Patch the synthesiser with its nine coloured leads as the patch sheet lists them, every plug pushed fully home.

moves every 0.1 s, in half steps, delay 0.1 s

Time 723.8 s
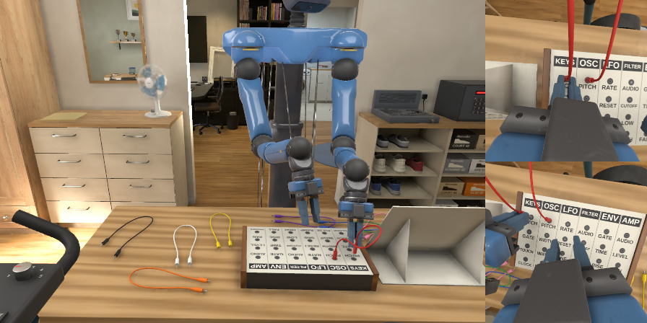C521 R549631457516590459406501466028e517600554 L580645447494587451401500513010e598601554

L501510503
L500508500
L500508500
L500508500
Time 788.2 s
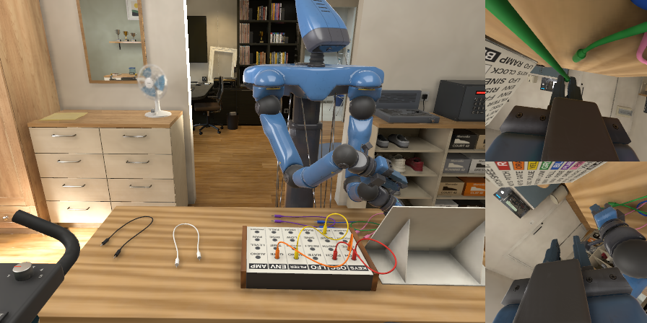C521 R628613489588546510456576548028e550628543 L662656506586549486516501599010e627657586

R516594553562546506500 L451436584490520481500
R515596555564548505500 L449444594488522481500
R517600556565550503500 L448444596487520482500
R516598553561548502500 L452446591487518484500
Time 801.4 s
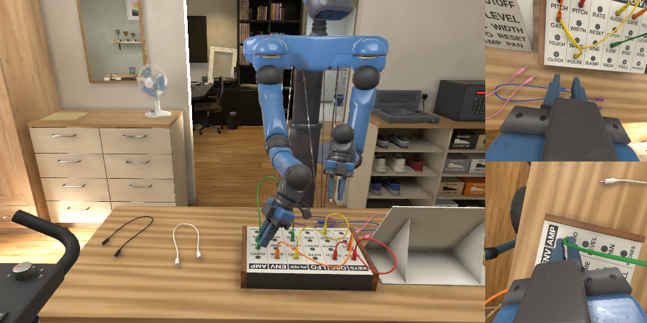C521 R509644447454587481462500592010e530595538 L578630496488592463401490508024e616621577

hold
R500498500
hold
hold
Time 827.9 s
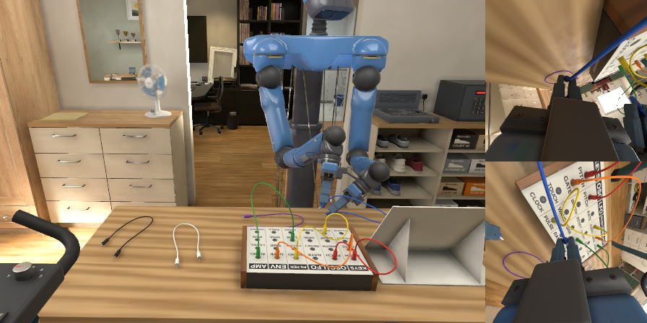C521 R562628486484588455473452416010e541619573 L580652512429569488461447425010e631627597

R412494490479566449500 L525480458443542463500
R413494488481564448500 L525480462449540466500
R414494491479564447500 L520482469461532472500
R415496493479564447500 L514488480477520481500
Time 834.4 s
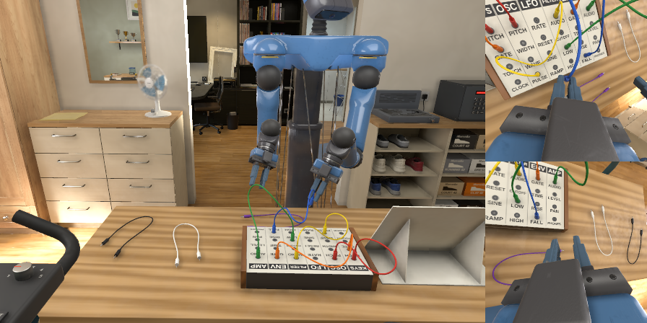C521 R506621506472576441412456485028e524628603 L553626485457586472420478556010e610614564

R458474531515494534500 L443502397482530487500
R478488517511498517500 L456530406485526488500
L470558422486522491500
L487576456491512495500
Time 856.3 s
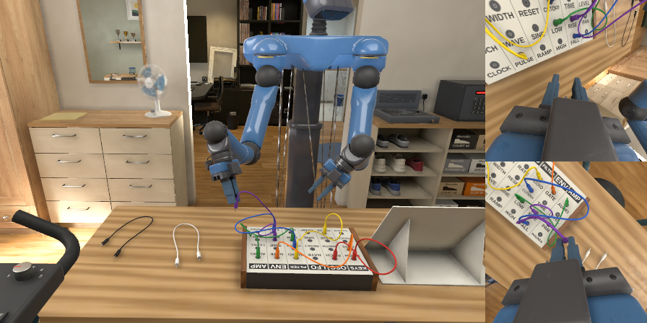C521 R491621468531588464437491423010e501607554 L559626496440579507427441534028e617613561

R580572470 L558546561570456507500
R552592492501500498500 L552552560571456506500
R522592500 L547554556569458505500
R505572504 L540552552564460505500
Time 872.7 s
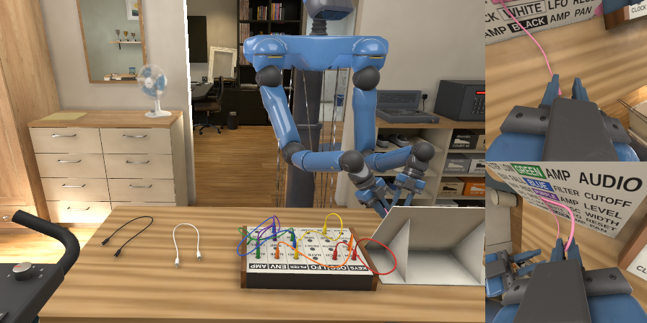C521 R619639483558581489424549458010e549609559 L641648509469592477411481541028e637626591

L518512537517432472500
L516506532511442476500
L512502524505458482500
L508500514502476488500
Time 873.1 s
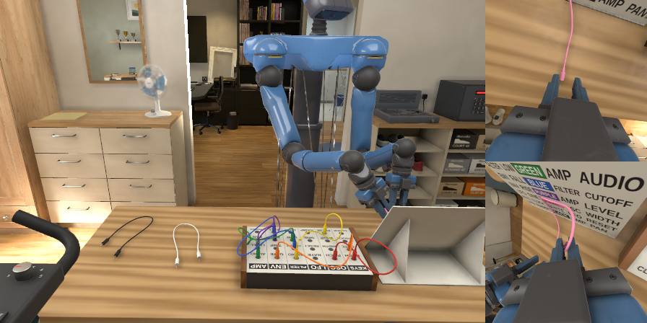C521 R620639483558580489424549458010e549609559 L644650516498598481400497494028e633627598

hold
hold
L500500500500500500500
hold
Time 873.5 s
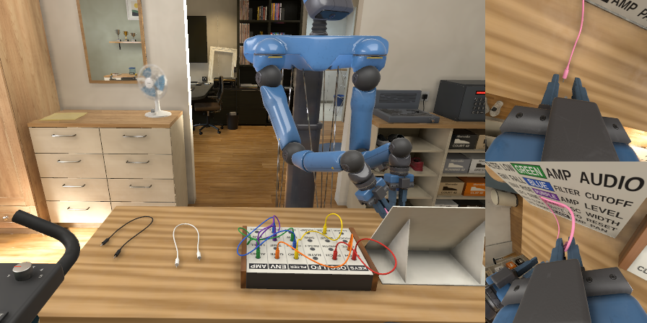C521 R620639483558580489424549458010e549609559 L645650517503598481401501487028e633627599

hold
L499520508508504501500
L499544515516510502500
L498564523521516502500
L496576526525516503500
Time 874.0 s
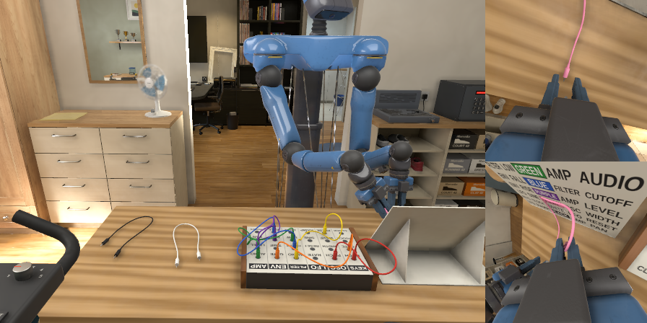C521 R620639483558580489424549458010e549609559 L645654519502599487400501490028e633627599

L497562520518510503500
L499540508
L501522503
L500510500500500500500
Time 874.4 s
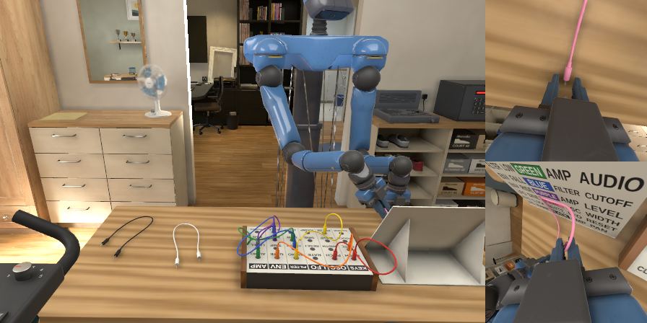C521 R620639483558580489424549458010e549609559 L644668523500600500400500498028e633627600

hold
hold
L500498500500500500471
hold
hold
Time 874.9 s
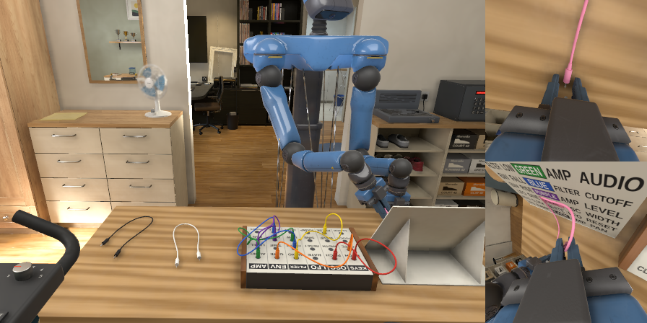C521 R620639483558580489424549458010e549609559 L644669523500600500400500498028e633627600

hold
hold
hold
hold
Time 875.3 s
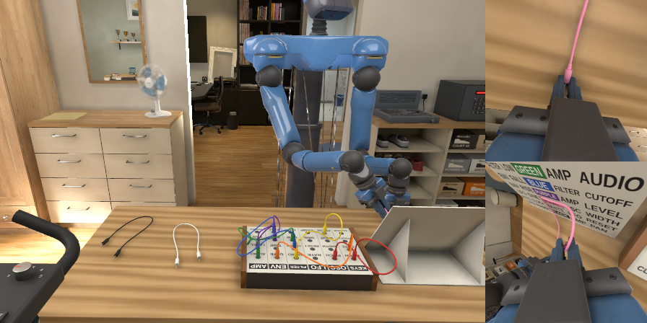C521 R620639483558580489424549458010e549609559 L644669523500600500400500498010e633627600

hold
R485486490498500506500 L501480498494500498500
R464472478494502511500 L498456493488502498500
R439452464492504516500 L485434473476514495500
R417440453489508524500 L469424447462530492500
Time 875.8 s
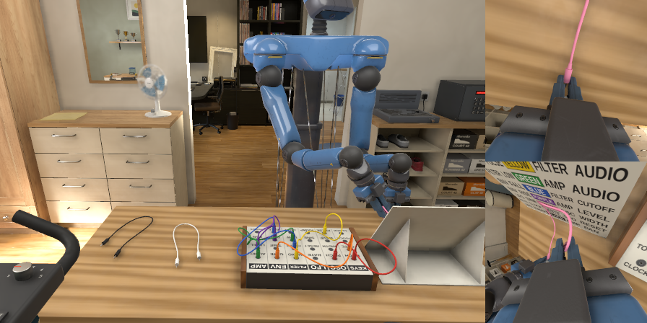C521 R614635479554583486421544457010e549608557 L644663521501600493400501500011e633627601

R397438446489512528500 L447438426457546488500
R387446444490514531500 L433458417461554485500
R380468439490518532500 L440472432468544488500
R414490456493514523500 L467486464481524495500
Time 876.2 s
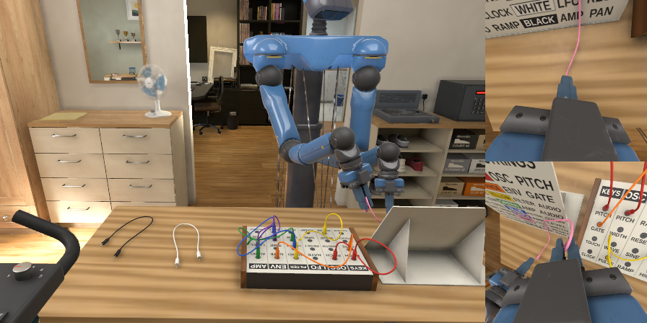C521 R591622467534591474410523462010e546604550 L632650506503593464406515532000e632627600

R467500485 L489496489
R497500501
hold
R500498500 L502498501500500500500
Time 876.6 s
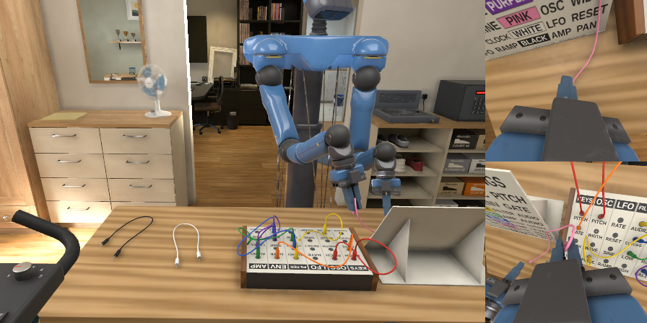C521 R583622463526592471407515466010e545602548 L629649503501591459409518537000e631627600

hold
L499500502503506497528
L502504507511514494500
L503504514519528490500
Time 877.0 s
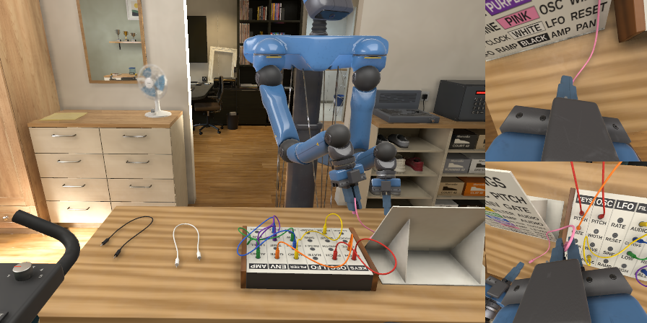C521 R583622463526592471407516466010e545602548 L629649503501592461410519540000e631627600

L506502519528542489500
L507500522530542490500
L504498517522534493500
L503498510512522496500
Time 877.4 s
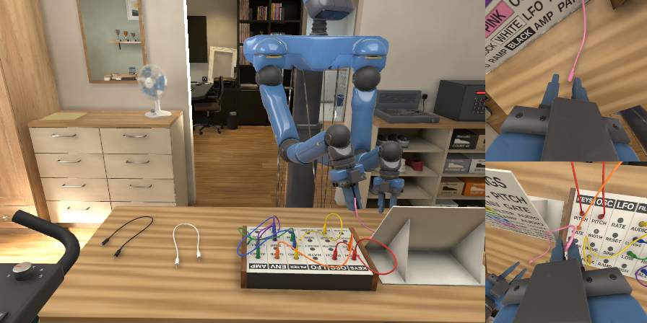C521 R583622463526592471407516466010e545602548 L631650507500598478427515567028e632627593

L502498505
L501498503503502499500
hold
hold
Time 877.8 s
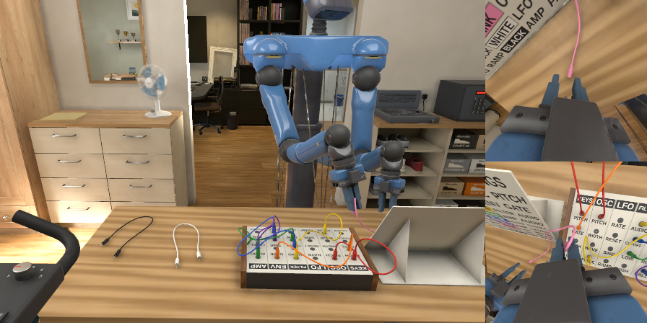C521 R583622463526592471407516466010e545602548 L631650508500598483432513572028e632626591

R500500500 L504520506506498500500
L508544512515498499500
L513566518522498500500
L516576521523498500500
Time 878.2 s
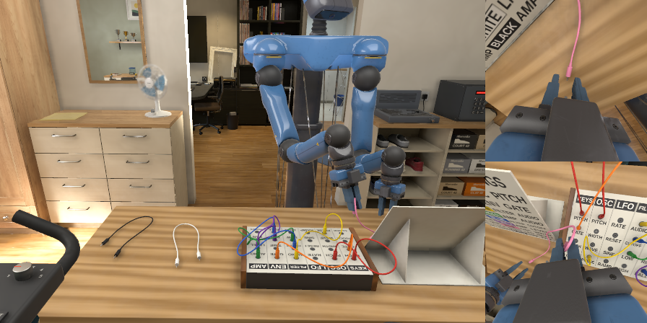C521 R583622463526592471407516466010e545602548 L632656510500600490432507573028e632626590

L511562517515500499500
L503540508
L499522502500500500500
L500508500
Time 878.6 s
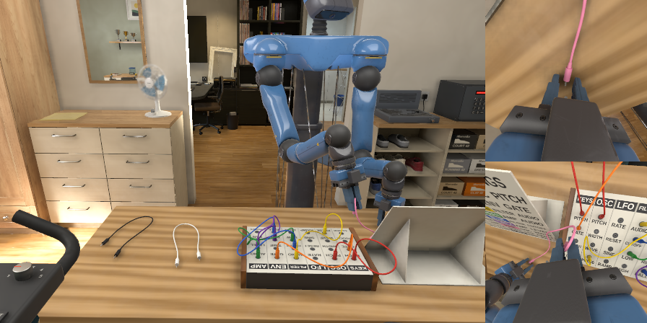C521 R583622463526592471407516466010e545602548 L634669513500600500431500573028e632626591

L500502500
hold
L500500500500500500472
hold
hold
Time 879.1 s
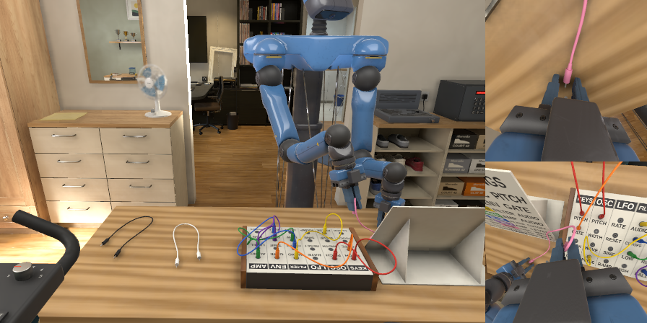C521 R583622463526592471407516466010e545602548 L634669512500600500431500573028e632626591

hold
hold
hold
hold
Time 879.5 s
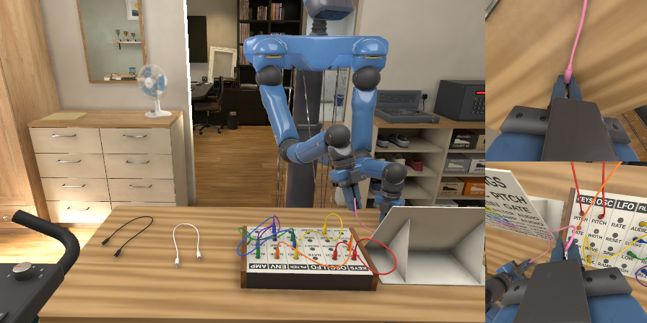C521 R583622463526592471407516466010e545602548 L634669512500600500431500573010e632626591

hold
R478502490498504506500 L500484500497500501500
R453508478498508512500 L499464497493500502500
R429526468497510520500 L493440491486502503500
R417546464495512524500 L484424485483504506500
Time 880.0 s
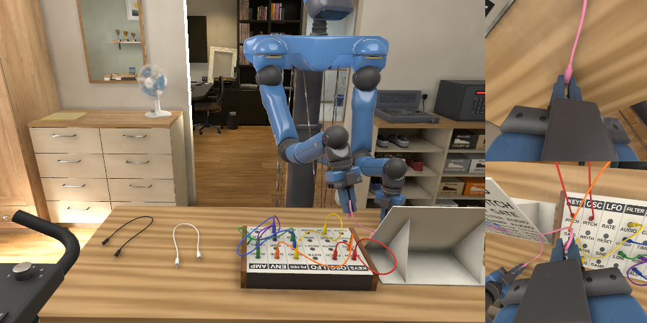C521 R577623460519593469405509469010e544602547 L634664512499600496431503573010e632626591

R443572476496508516500 L465424474481512516500
R479586494 L449436466484518524500
R497574503 L455454468487516523500
R501548503 L467470479492512516500
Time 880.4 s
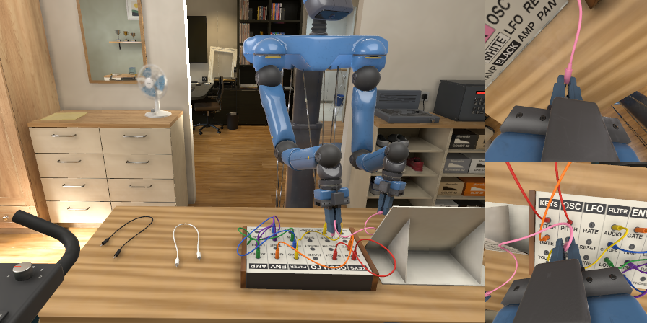C521 R567639456509594467404500474010e541604549 L625649506485598483438504578010e632626588

R501522503 L485484490496506509500
hold
hold
hold
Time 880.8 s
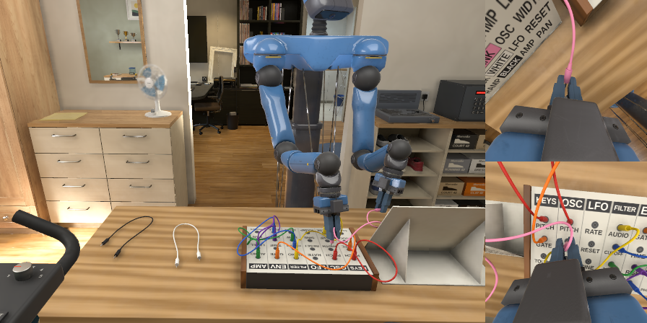C521 R567644456509594467404500474010e540606551 L623646504479596482441502581010e632625586

R502500501
hold
R504500501
R502498501
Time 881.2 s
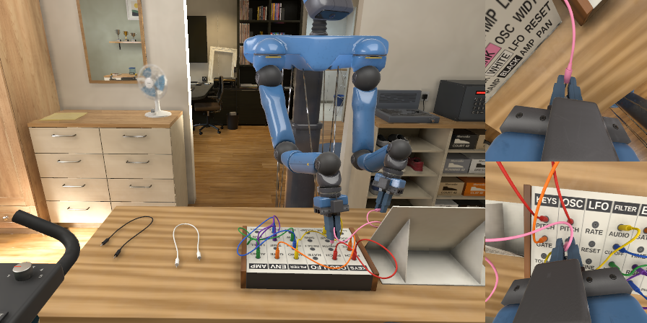C521 R567644456509594467404500474010e540606551 L623646504479596482441502581010e632625586

hold
hold
R500500500
R500502500
R498506499
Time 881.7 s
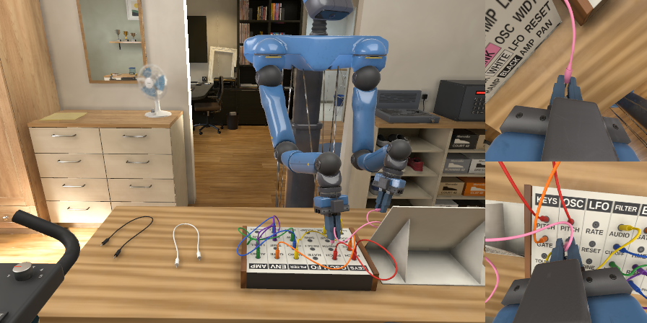C521 R567644456509594467404500474010e540606551 L623646504479596482441502581010e632625586

R496510499
R498510499
R500508500
R500508500
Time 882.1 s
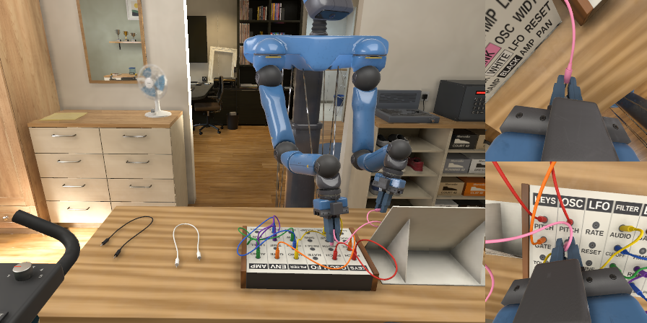C521 R567646456509594467404500474010e540606551 L623646504479596482441502581010e632625586

R500510500
R499510502
R499506502
hold
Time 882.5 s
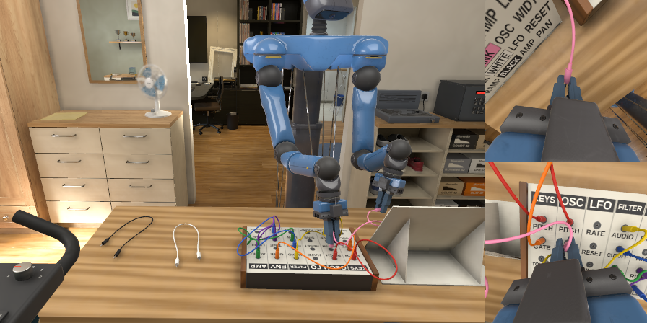C521 R567648456509594467404500474010e540606551 L623646504479596482441502581010e632625586

hold
R500510500
R500518500
R499522502
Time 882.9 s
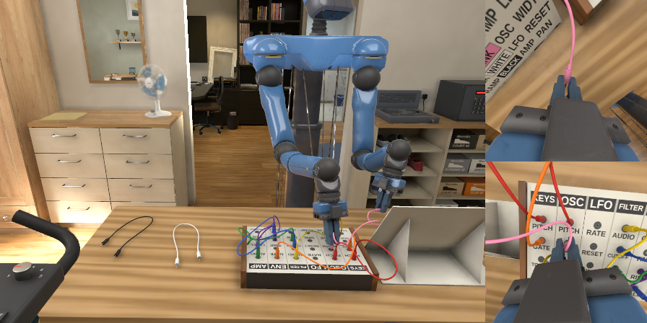C521 R567649456509594467404500474010e540606551 L623646504479596482441503581010e632625586

R499526504
R498534506
R497536507
R499540508
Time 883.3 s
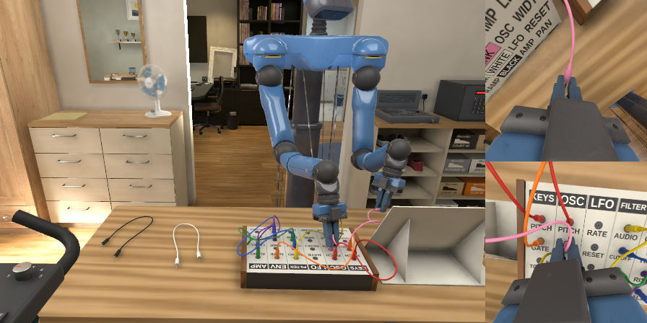C521 R567650456509593465404500474010e540607552 L623646504479596481441503581010e632625586

R499542508
R499542508508500501500
hold
hold
R499522504
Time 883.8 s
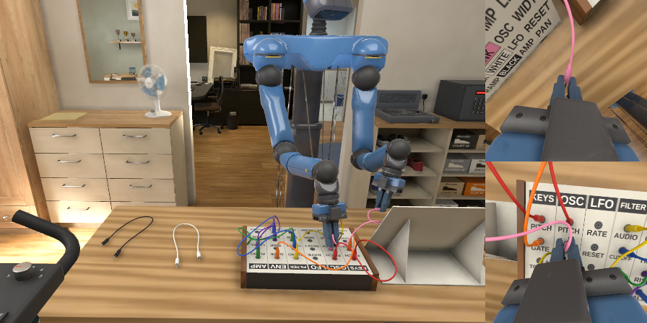C521 R567650456510593464403500474010e539607552 L623646504479596481441503581010e632625586

R500506500508500501511
R503502499
hold
hold
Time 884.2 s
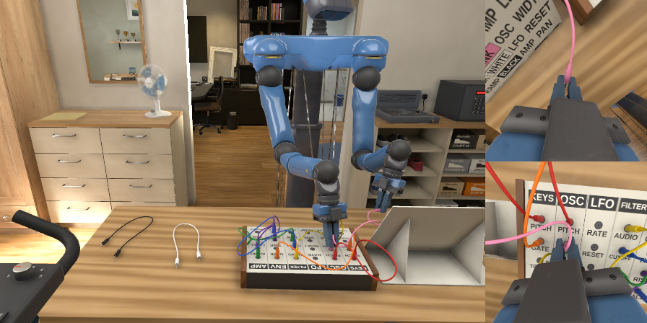C521 R567650456509594467403500474013e540607552 L623646504479596482441502581010e632625586

R499494502
R499476504
R496452509500500500513
R493422525501500498500
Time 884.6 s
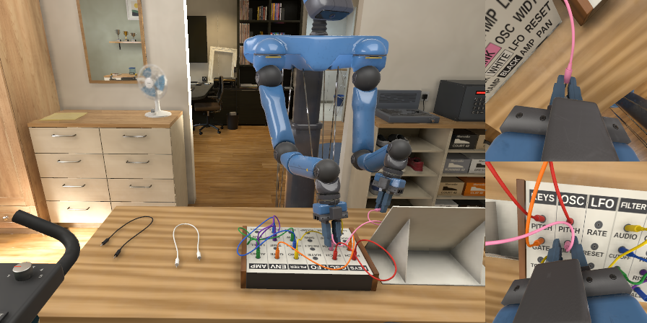C521 R567648456509594467403500474021e540606551 L623646504479596482441503581010e632625586

R489402547503502493500 L496500500
R482416581507500477500 L483494494495506507500
R481444612511498461500 L463488484492512516500
R503470627513494449500 L435476473486518527500
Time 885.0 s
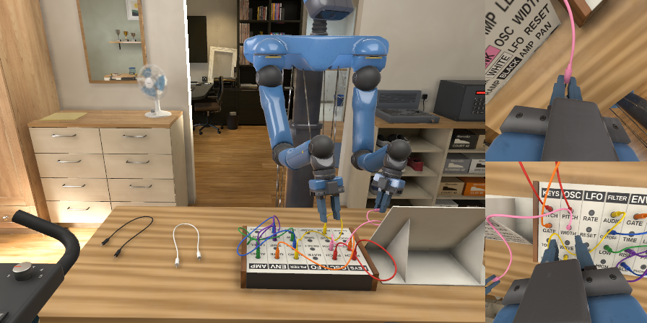C521 R564630467517594469404509474034e537610555 L621646503477595481442502582010e632625586

R538482626513490443500 L412464467482524536500
R581492602518490441500 L408454467482526542500
R607498573520490441500 L413448471481526544500
R595498549518492453500 L435454480485518535500
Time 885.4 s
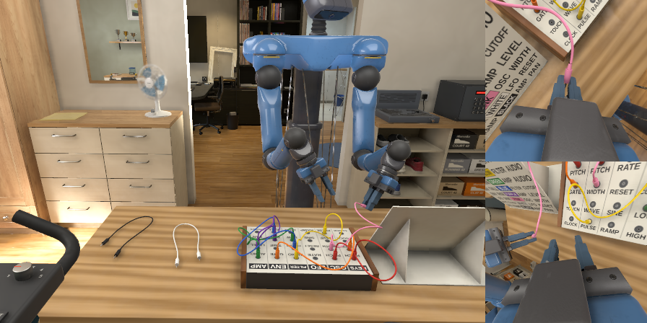C521 R572626492554581480417549472034e530620571 L604638496451584476456500590010e632624582

R564498533515496467500 L457468488491512524500
R533498519509498482500 L478482496495506513500
hold
hold
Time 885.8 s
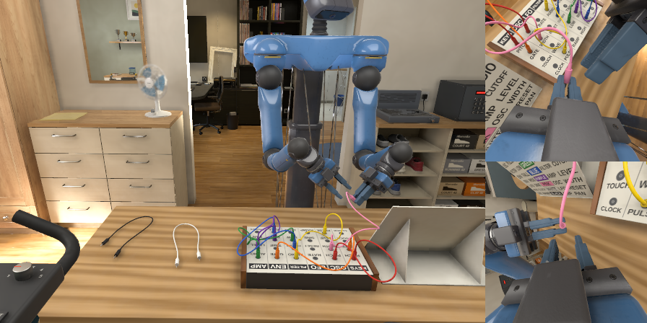C521 R587625500574567490433570476034e530622576 L594631493433571476466500594010e632623580

hold
hold
hold
L500500500
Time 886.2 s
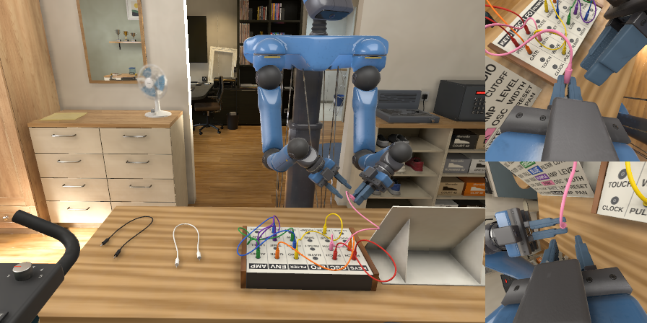C521 R587625500574566490434571476034e530622576 L594631493433570476466500594010e632623580

L500500500
hold
L500500500
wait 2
R508500486 L500500500
R513502471
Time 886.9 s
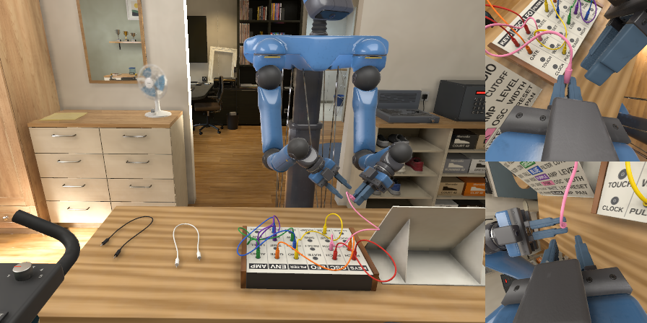C521 R587625500574566490434571476034e530622576 L594631493433571476466500594010e632623580

R515504465
R515504467
R514502475
R510502485
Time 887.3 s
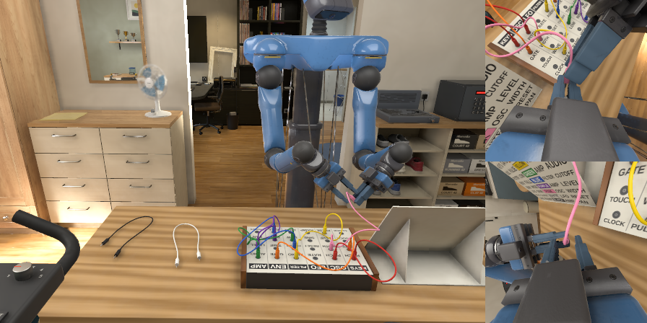C521 R591626492574566491434571476034e532619570 L594631493433571476466500594010e632623580

R505500493
hold
hold
R500500500500500500466
hold
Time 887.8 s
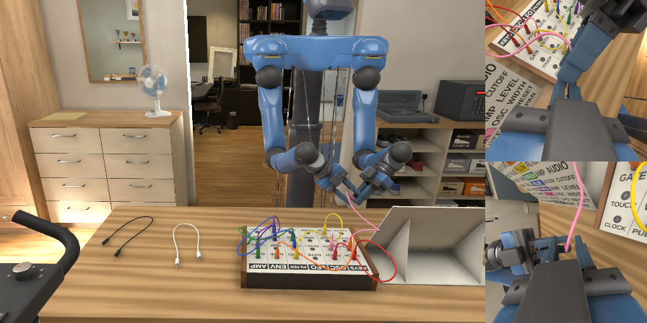C521 R592626491574566490434571476034e532619569 L594631493433571476466500594010e632623580

hold
hold
hold
hold
